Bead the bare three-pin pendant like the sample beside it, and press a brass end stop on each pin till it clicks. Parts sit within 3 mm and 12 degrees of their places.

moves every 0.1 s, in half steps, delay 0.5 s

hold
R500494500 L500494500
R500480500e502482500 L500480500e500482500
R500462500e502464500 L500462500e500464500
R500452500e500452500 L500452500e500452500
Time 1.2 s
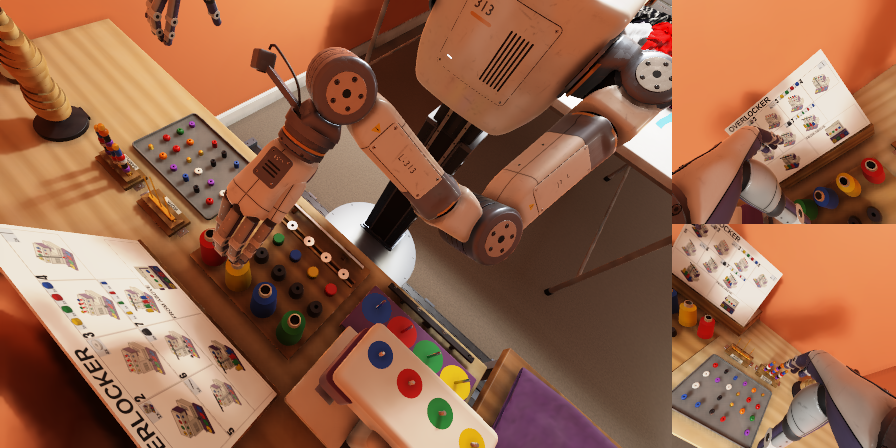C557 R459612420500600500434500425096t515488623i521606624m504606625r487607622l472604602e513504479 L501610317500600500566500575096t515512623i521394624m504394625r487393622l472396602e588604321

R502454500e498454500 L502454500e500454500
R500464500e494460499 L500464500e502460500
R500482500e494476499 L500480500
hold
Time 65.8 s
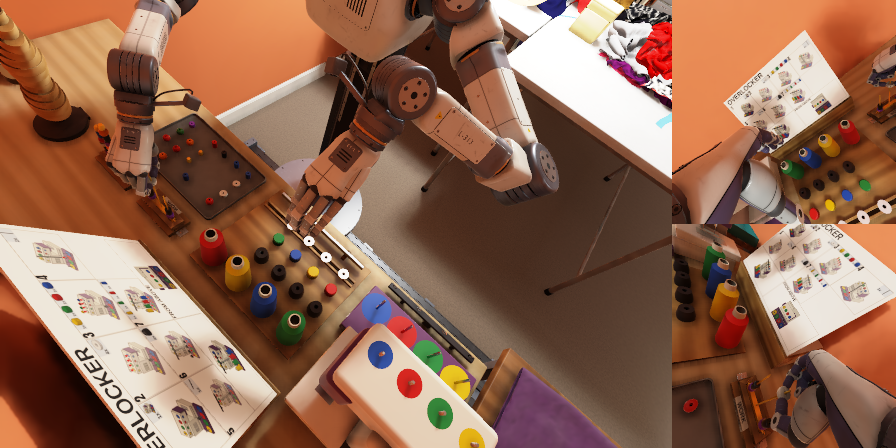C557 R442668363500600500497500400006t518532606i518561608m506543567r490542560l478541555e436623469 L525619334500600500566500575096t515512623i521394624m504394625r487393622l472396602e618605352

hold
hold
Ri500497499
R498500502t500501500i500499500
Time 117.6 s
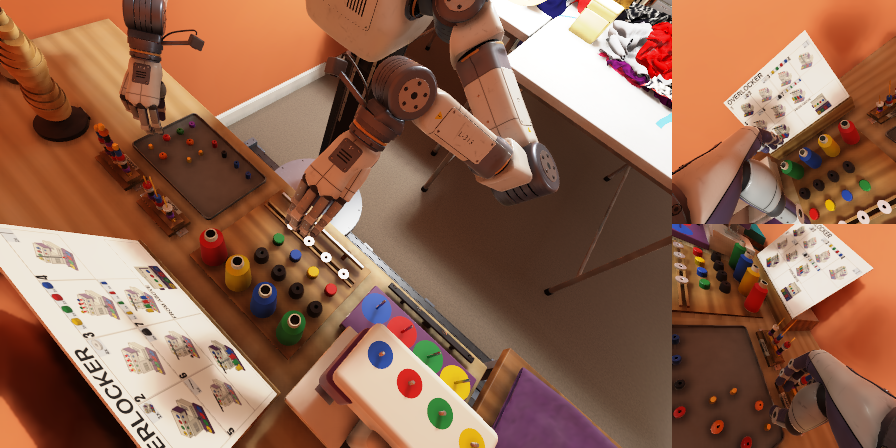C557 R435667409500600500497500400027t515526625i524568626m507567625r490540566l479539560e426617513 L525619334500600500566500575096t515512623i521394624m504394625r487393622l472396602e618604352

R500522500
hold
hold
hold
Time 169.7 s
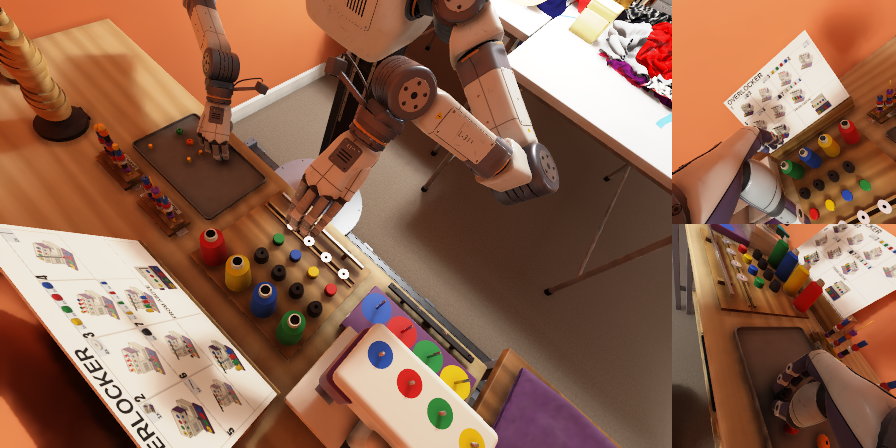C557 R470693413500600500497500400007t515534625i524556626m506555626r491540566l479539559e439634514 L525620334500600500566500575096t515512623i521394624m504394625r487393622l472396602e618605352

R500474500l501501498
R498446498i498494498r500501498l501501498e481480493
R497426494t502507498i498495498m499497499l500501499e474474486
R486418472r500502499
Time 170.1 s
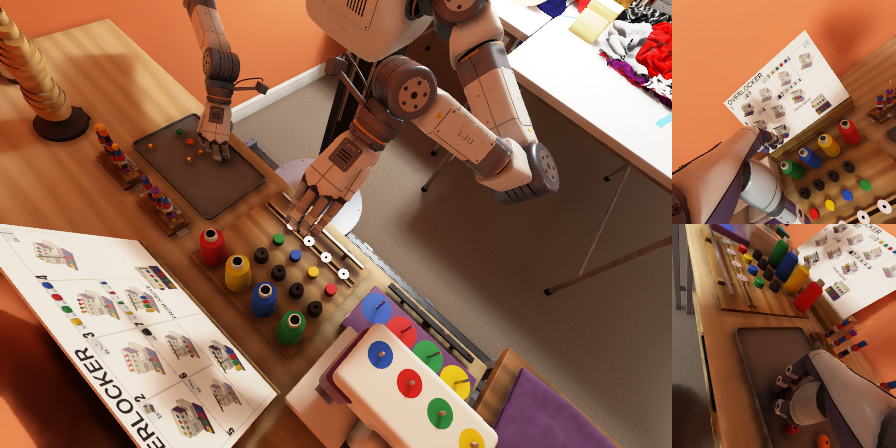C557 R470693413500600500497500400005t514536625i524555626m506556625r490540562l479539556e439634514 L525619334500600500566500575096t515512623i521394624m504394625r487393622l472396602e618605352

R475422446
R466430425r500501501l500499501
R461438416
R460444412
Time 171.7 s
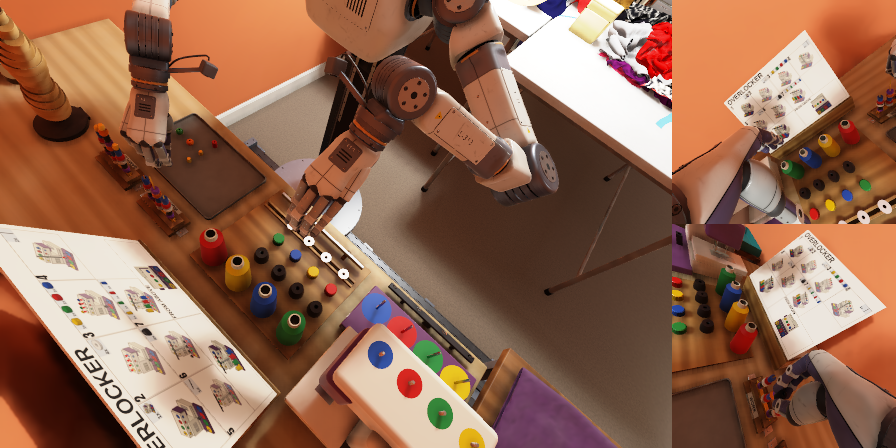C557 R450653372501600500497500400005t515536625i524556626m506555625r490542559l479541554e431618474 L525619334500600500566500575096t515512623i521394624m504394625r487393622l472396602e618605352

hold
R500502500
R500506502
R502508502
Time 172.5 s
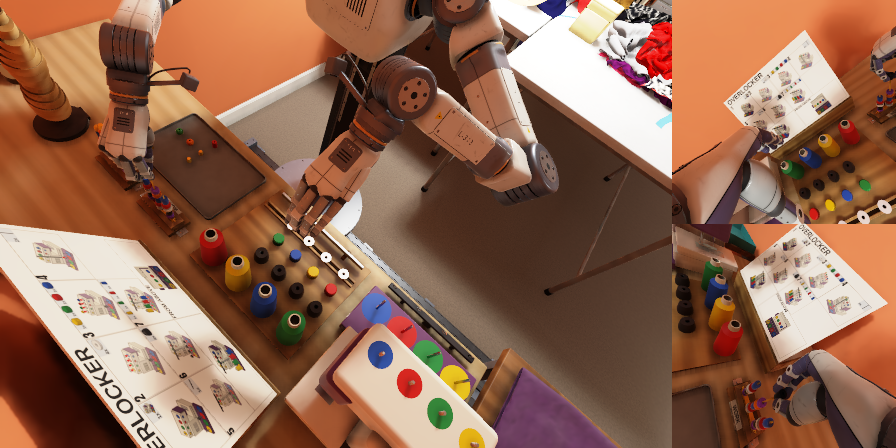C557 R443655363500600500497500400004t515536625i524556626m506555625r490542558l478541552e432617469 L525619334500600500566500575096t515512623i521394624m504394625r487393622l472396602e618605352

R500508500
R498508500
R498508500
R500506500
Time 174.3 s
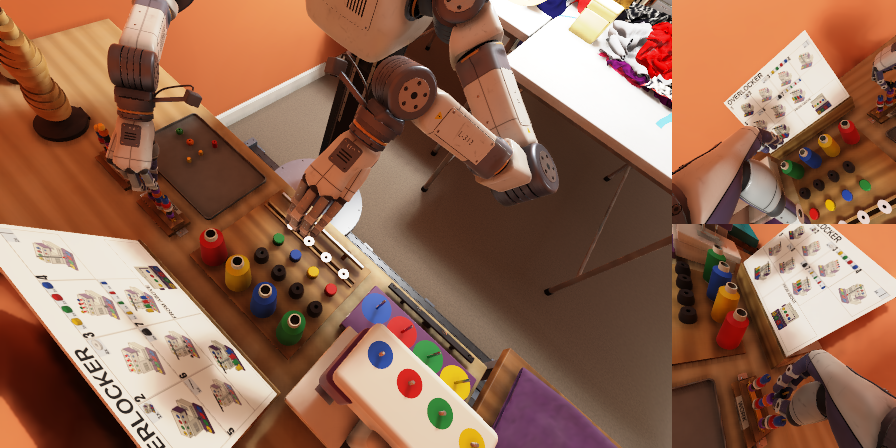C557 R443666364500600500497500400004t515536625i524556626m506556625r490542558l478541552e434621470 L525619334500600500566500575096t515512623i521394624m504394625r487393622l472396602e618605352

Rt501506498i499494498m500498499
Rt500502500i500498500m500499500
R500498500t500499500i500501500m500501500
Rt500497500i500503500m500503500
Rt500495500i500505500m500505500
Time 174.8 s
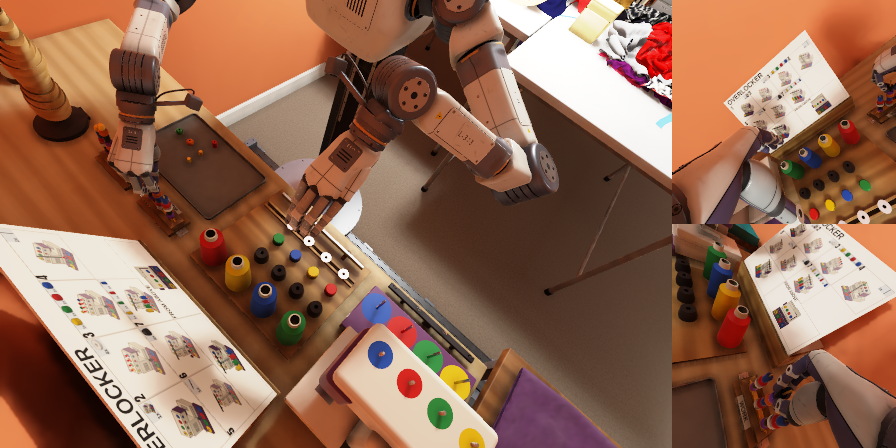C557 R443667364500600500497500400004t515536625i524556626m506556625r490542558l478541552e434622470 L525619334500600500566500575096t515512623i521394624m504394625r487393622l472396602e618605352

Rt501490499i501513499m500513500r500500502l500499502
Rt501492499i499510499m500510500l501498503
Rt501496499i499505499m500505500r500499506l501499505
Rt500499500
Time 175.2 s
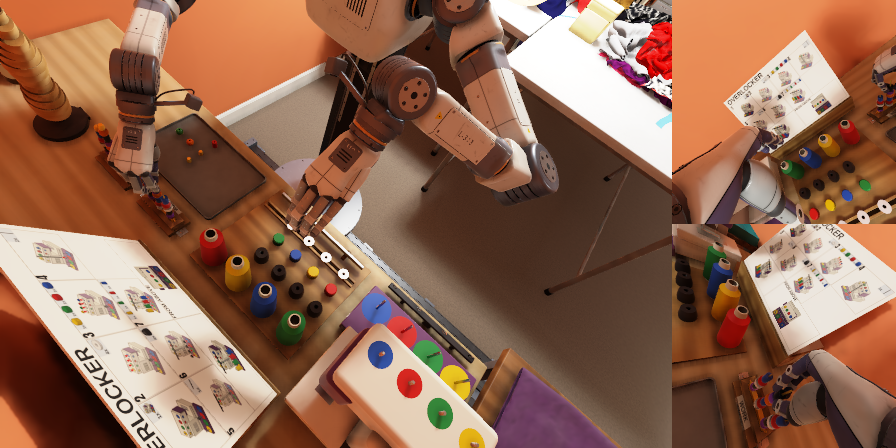C557 R443667364500600500497500400006t514535625i525557627m506556625r490542558l478541552e434622470 L525619334500600500566500575096t515512623i521394624m504394625r487393622l472396602e618605352

Rr500499504l500500503
R500498500r500500502l500500502
R500488500r500500502
R500472500
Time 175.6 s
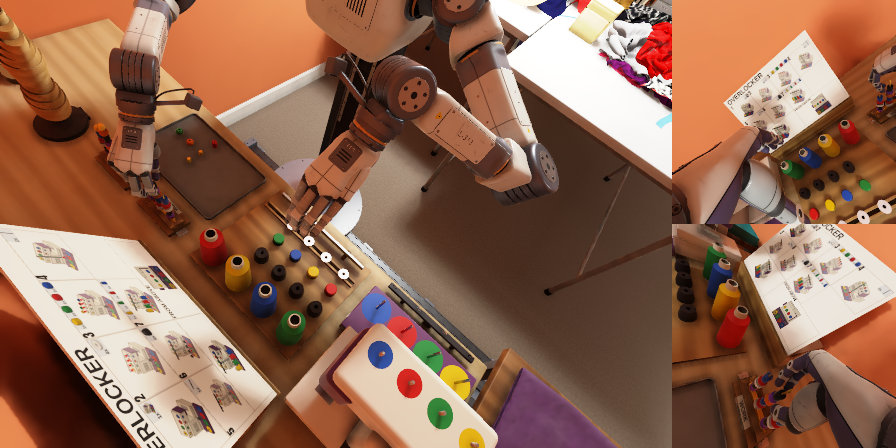C557 R443667364500600500497500400026t515527624i525568626m506567625r490542559l478540554e434622470 L525619334500600500566500575096t515512623i521394624m504394625r487393622l472396602e618605352

R501442504
R508422513
R529434540
R547468573
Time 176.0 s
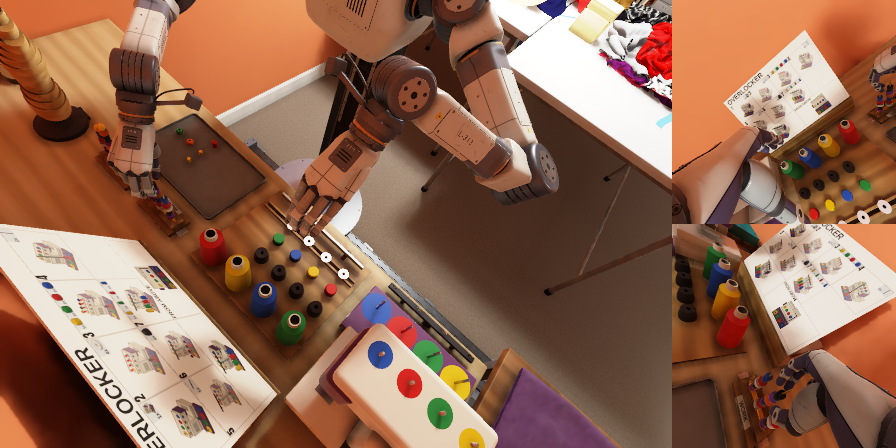C557 R443667364500600500497500400027t515525624i524568625m506568625r490541565l479539559e434622470 L525619334500600500566500575096t515512623i521394624m504394625r487393622l472396602e618605352

R539508596e479510582
R516532607
R497548611
R491552612
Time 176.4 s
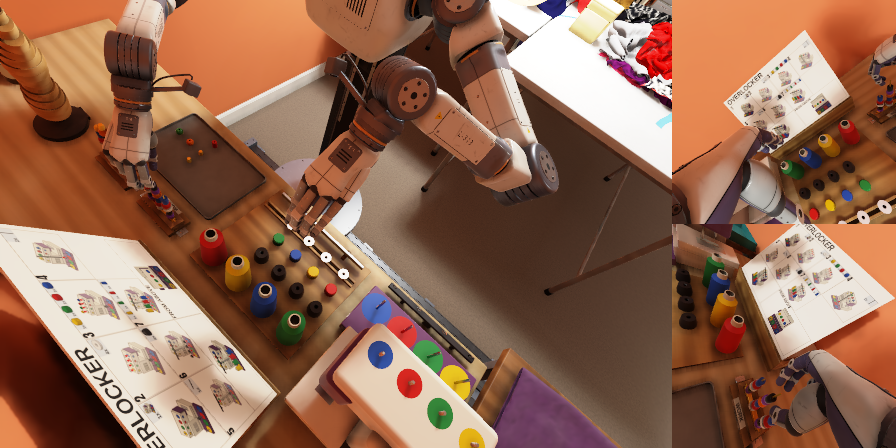C557 R443657364500600500497500400027t515526624i524568625m506568625r490541566l479539559e432619470 L525620334500600500566500575096t515512623i521394624m504394625r487393622l472396602e618605352

R489550608
R489550608
R489552608
R488556601
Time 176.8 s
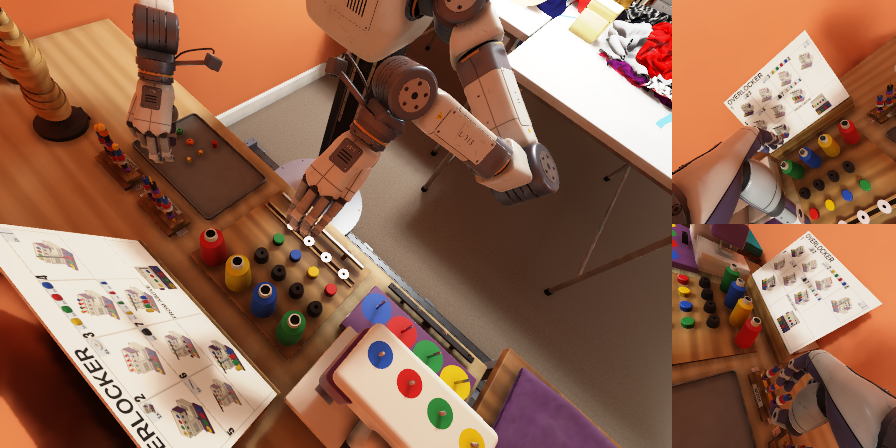C557 R450655381500600499497499400027t515526624i524568625m506568625r490541566l479539559e428620484 L525619334500600500566500575096t515512623i521394624m504394625r487393622l472396602e618605352

R491568578
R495580548
R497570520
R499550506
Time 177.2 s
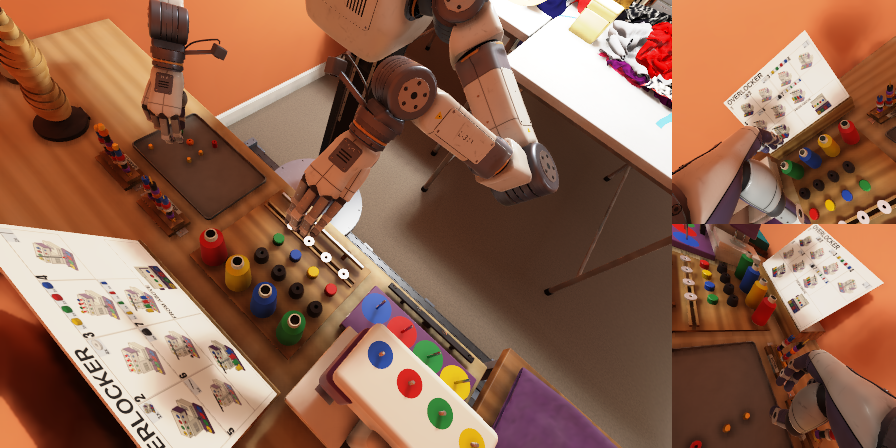C557 R448665403500600500497500400027t515526624i524568625m506568625r490541566l479539559e427620507 L525619334500600500566500575096t515512623i521394624m504394625r487393622l472396602e618605352

R500524500
hold
hold
hold
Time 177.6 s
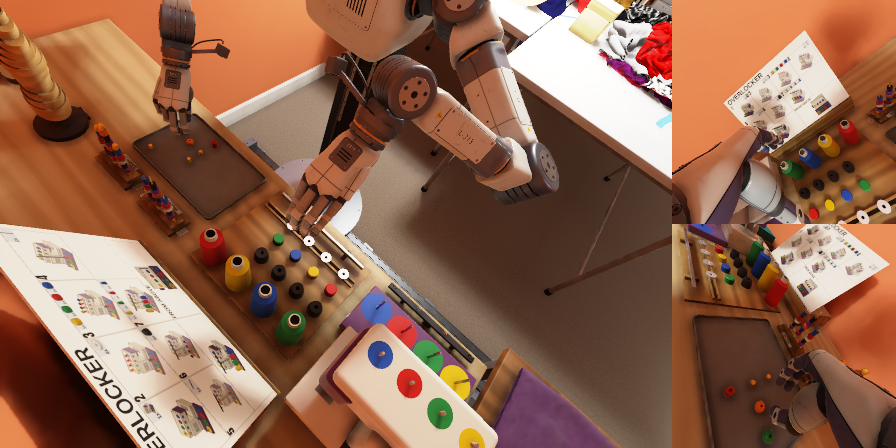C557 R447678419500600500497500400027t515526624i524568625m506568625r490541566l479539559e430619523 L525619334500600500566500575096t515512623i521394624m504394625r487393622l472396602e618605352

hold
R500516500
R500530500
R502538500
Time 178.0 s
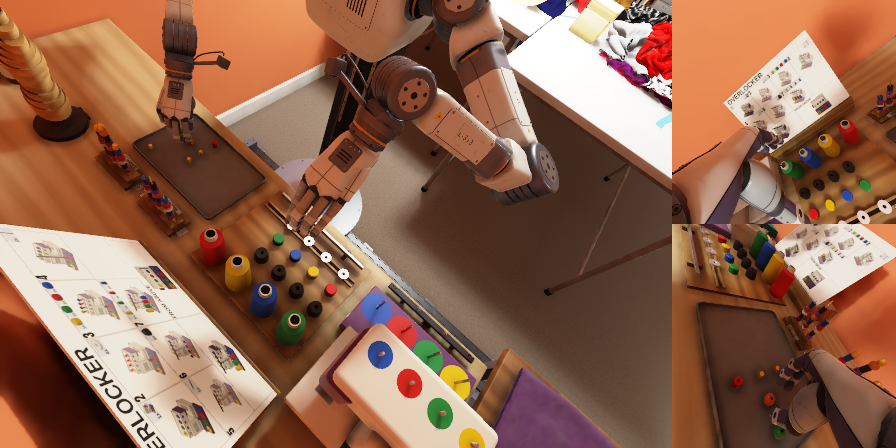C557 R447685420500600500497500400027t515526624i524568625m506568625r490541566l479539559e431621524 L525619334500600500566500575096t515512623i521394624m504394625r487393622l472396602e618605352

R500532500
R500524500
R498516500
R500508500
hold
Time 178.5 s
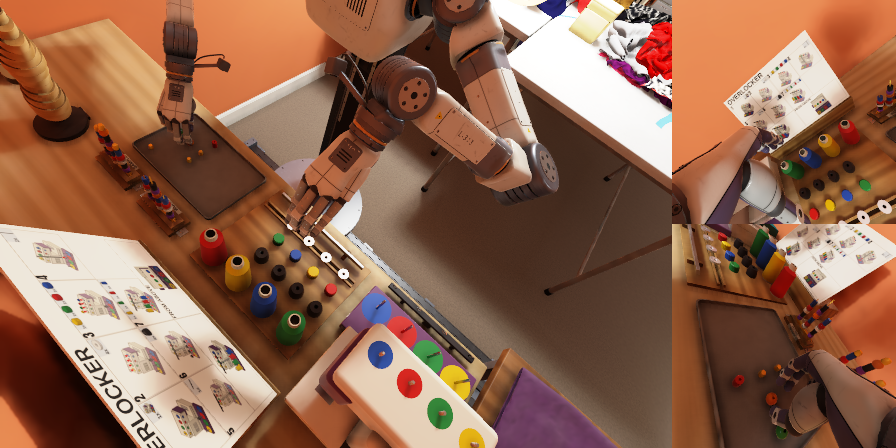C557 R447687420500600500497500400027t515526624i524568625m506568625r490541566l479539559e432622523 L525619334500600500566500575096t515512623i521394624m504394625r487393622l472396602e618605352

hold
Rt500505500i500495500m500496500
hold
Rt500505500i500495500m500495500
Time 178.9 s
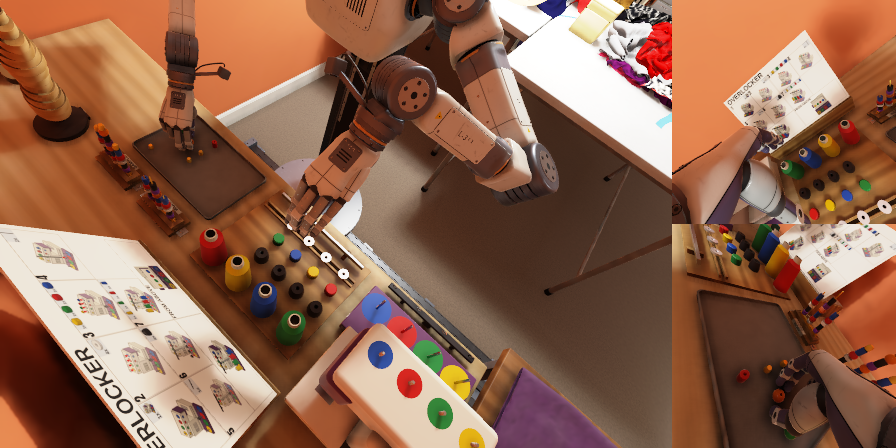C557 R446693420500600500497500400027t515526624i524568625m506568625r490541566l479539559e433624523 L525619334500600500566500575096t515512623i521394624m504394625r487393622l472396602e618605352

Rt500505500i500494500m500495500
Rt500505500i500495500m500495500
Rt500505500i500494500m500495500
Rt500500499i500499500m500495500
Rt500505498i499497499m500499499
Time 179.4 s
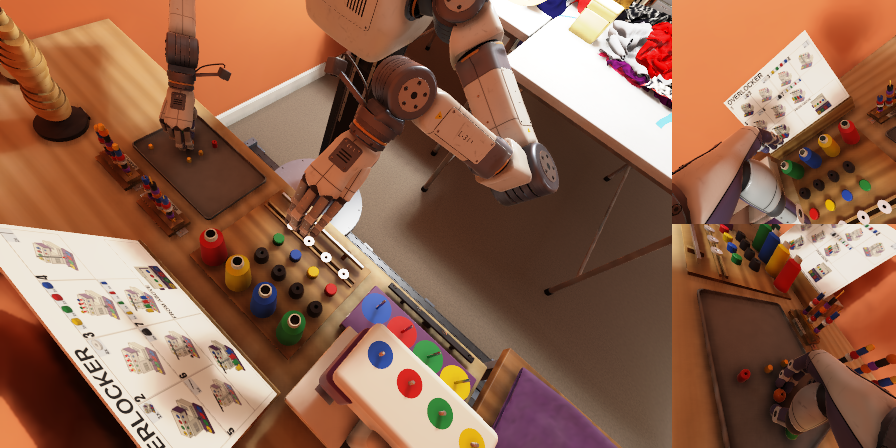C557 R447693420500600500497500400021t515529624i524564626m506565625r490541566l479539559e433624523 L525619334500600500566500575096t515512623i521394624m504394625r487393622l472396602e618605352

Rt501510497i499496498m500499498r500500498l500500498
Rr500500497l501500497
Rm500498499
Rt502505499r500500497l501501498
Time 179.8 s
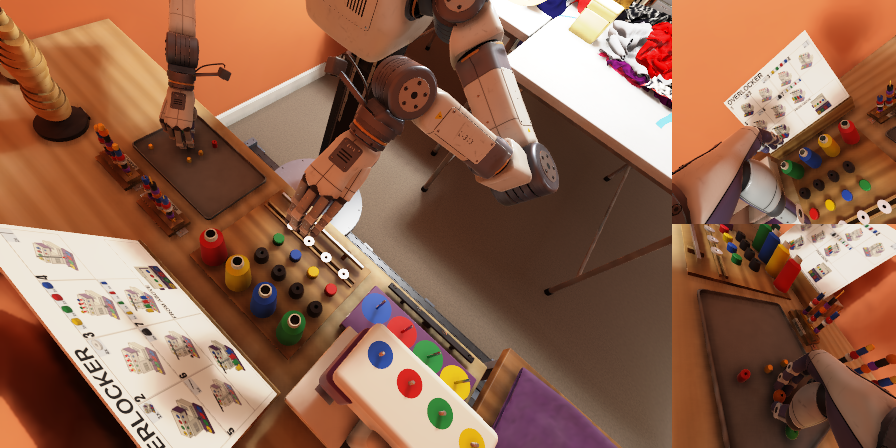C557 R447693420500600500497500400013t515532625i524559626m506559626r490541566l479539559e433624523 L525619334500600500566500575096t515512623i521394624m504394625r487393622l472396602e618605352

R500498500r500500497l500500498
R500488500l500501498
R500472500r500501498
R500446498
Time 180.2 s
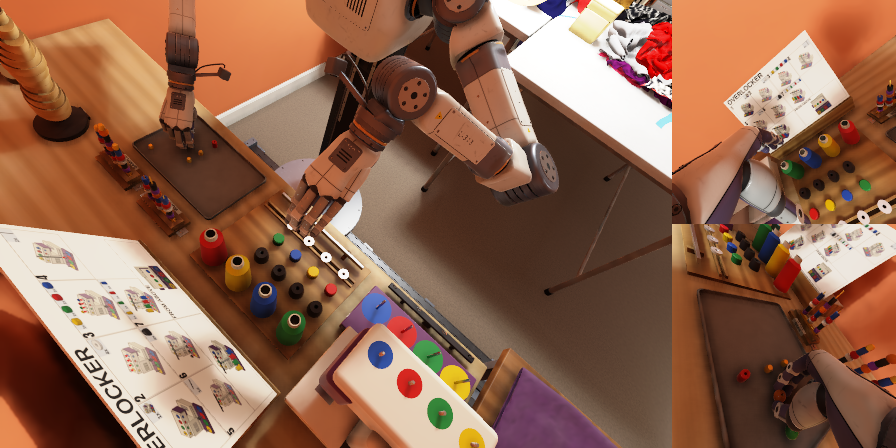C557 R447693420500600500497500400011t514533624i524559626m506559625r490541564l479539558e433624523 L525619334500600500566500575096t515512623i521394624m504394625r487393622l472396602e618605352

R501424490
R503416464e480480471
R506422438
R510432415
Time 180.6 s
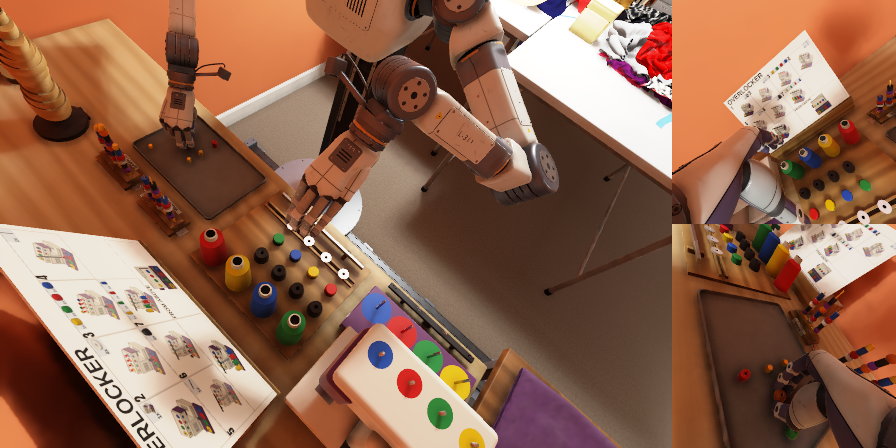C557 R447692420500600500497500400011t515533624i524559626m506559625r490541561l479540555e433624523 L525619334500600500566500575096t515512623i521394624m504394625r487393622l472396602e618605352

R511442405
R510446400
R510446400
R510446400
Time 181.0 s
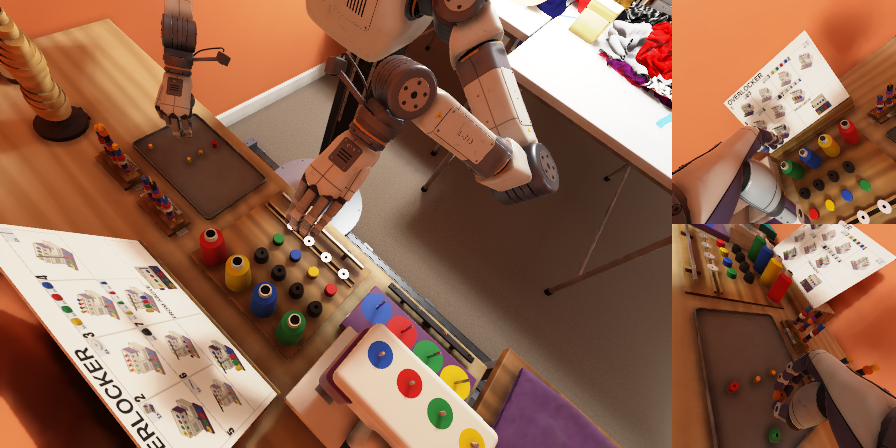C557 R447681419500600500497500400011t515533624i524559626m506559625r490541560l479541554e430620522 L525619334500600500566500575096t515512623i521394624m504394625r487393622l472396602e618605352

R510446400
R504450400
R493456400
R474472410
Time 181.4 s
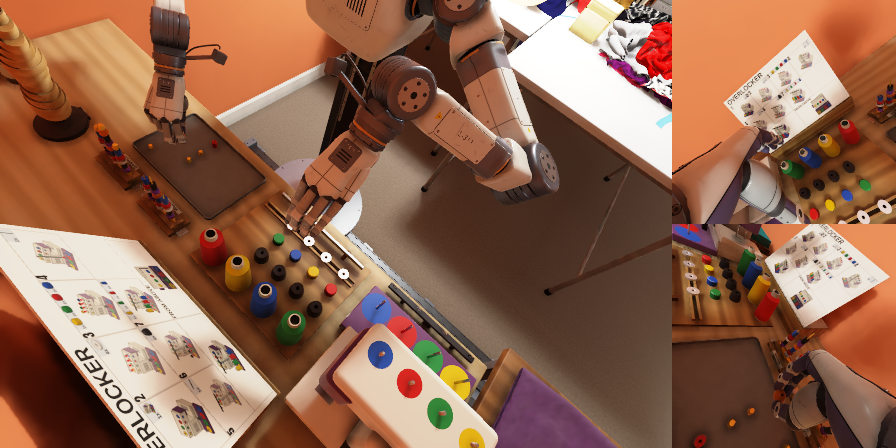C557 R448668402500600500497500400011t515533624i524559626m506559625r490541560l479541554e428622504 L525620334500600500566500575096t515512623i521394624m504394625r487393622l472396602e618604352

R460490424t501506499
R462508450t501507498r500500499l500500499
R477516475t501508498i499495498r500501498
R491514493l500500499
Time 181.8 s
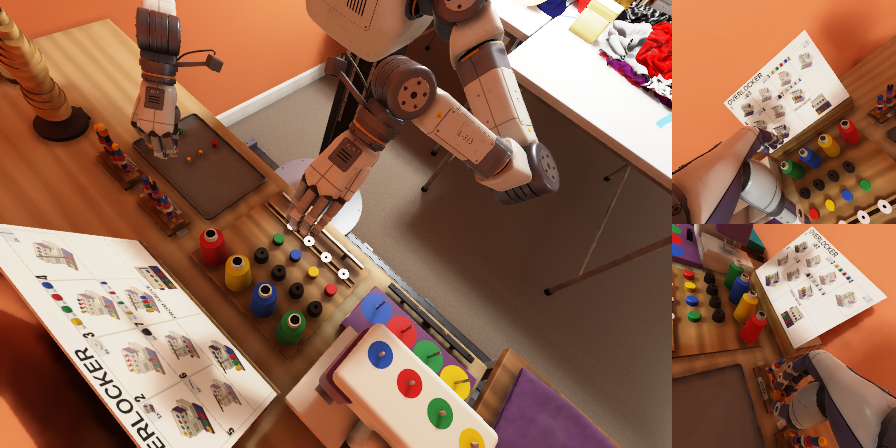C557 R450657380501600500497500400011t515533624i524559626m506559625r490541560l479541554e429621483 L525619334500600500566500575096t515512623i521394624m504394625r487393622l472396602e618604352

Rt502505499i499496499
hold
Rr500499501l501500501
Rm500499500
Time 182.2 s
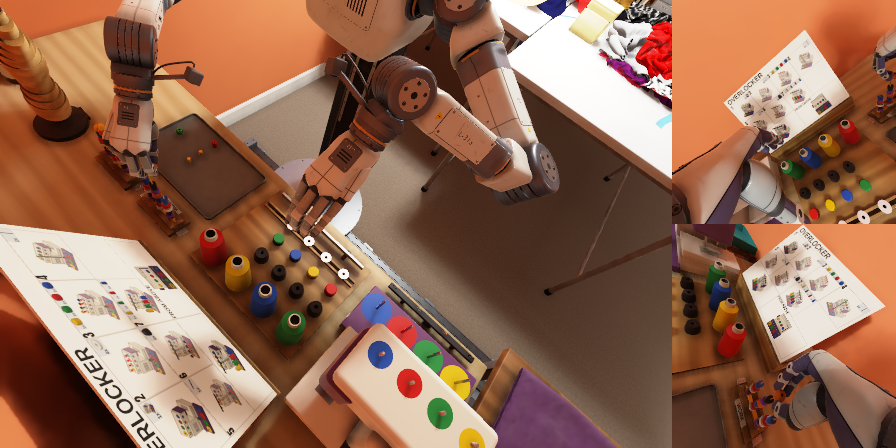C557 R444654364501600501497501400011t515533624i524559626m506559625r490541560l479541554e432618469 L525620334500600500566500575096t515512623i521394624m504394625r487393622l472396602e618604352

hold
R500504500
R500508500
R500508500
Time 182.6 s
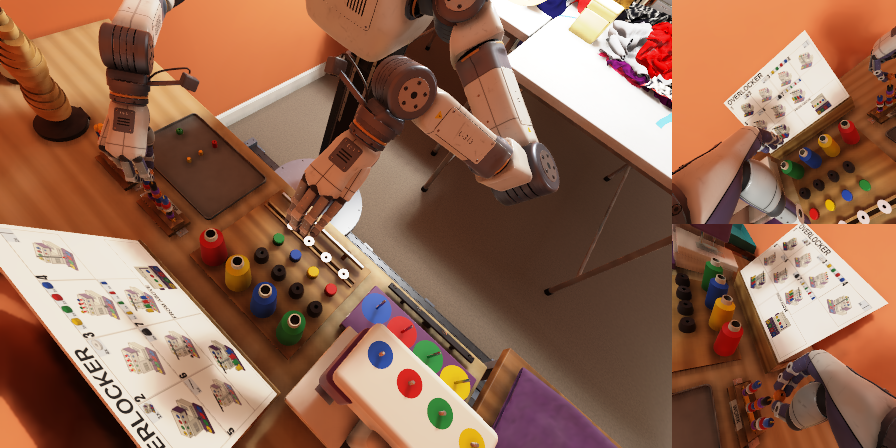C557 R443655363500600500497500400011t515533625i524559626m506559625r490542558l478541553e433618469 L525619334500600500566500575096t515512623i521394624m504394625r487393622l472396602e618604352

R500508500
R500506500
R500508500
R500506500
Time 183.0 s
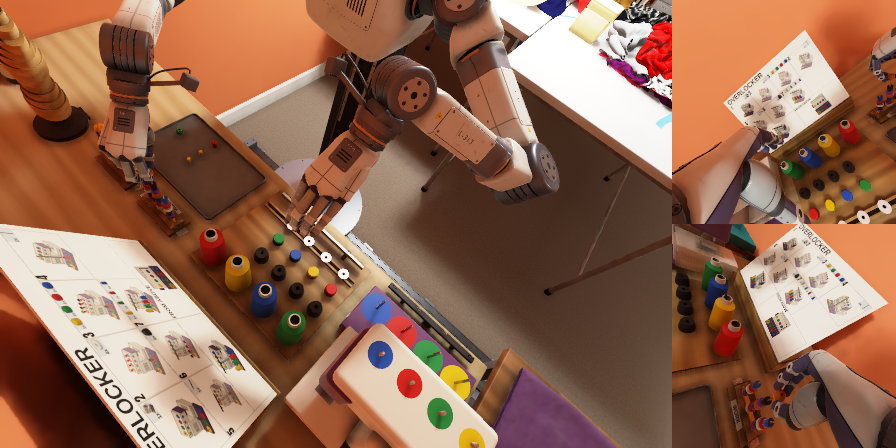C557 R443656363500600500497500400012t515533625i524559626m506559625r490541559l479541554e433618469 L525619334500600500566500575096t515512623i521394624m504394625r487393622l472396602e618604352

R500508502e496496501
R500508500
R498508500
R500510500
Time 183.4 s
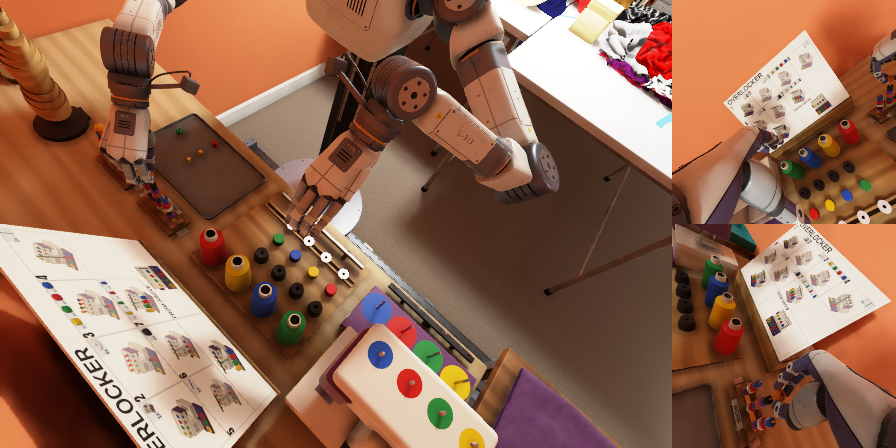C557 R443657363500600500497500400012t515533625i524559626m506559625r490541559l479541554e433619469 L525619334500600500566500575096t515512623i521394624m504394625r487393622l472396602e618604352

R500512500
R500514500
R500514500
hold
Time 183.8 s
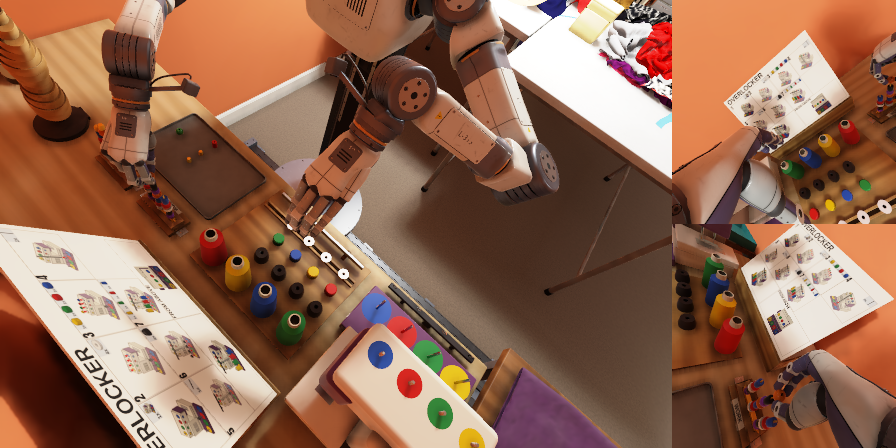C557 R443658363500600500497500400012t515533625i524559626m506559625r490541559l479541554e433618469 L525620334500600500566500575096t515512623i521394624m504394625r487393622l472396602e618605352

R500504502
hold
hold
hold
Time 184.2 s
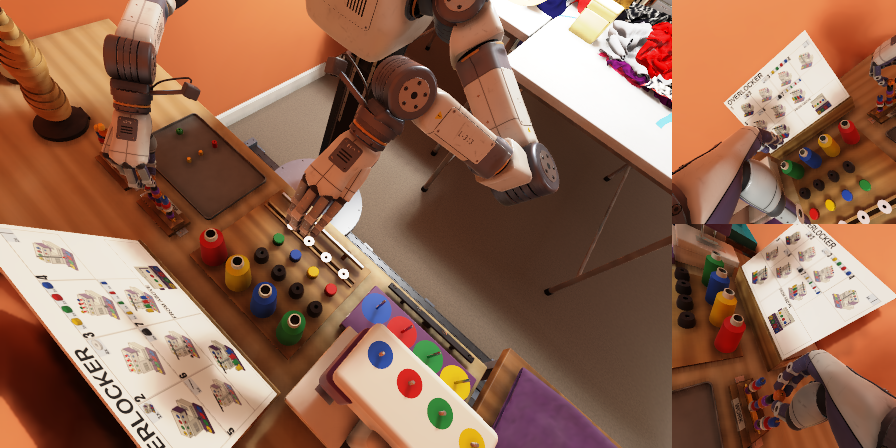C557 R443661363500600500497500400012t515533625i524559626m506559625r490541559l479541554e433619469 L525619334500600500566500575096t515512623i521394624m504394625r487393622l472396602e618605352

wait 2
Rt500503499i499498499
Rt500501500i500499500m500499500
Rt500498500i500502500m500502500
Rt500496500i500504500m500505500
Rt500493500i500508500m500507500r500500502l500499501
Rt500496500r500500503l500499503
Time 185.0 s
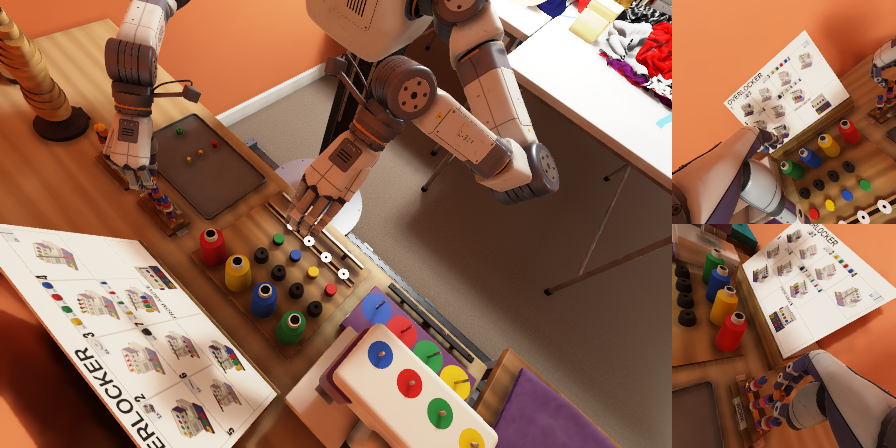C557 R443662364500600500497500400012t515533625i524559626m506559625r490541559l479541554e433620470 L525619334500600500566500575096t515512623i521394624m504394625r487393622l472396602e618605352

Ri500503500r500501503l500498503
Rr500500502l501499503
R500494498r500500502l500500502
R500482498i500499500
